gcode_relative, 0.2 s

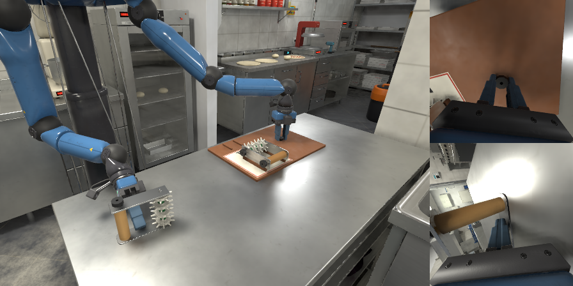R 573 -141 18, 84 -16 -52, -51 10 -86, 0. L 539 583 29, 0 0 -100, 52 85 0, 25. Base. Camera 1068 -338 509, -65 62 -45, 69 72 1

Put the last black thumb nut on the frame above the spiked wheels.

T1 G91 G1 X0.0 Y0.0 Z0.0 A0.0 B0.0 C0.0 S0.5
T2 G91 G1 X-0.2 Y0.1 Z2.0 A0.0 B0.0 C0.0 S22.3
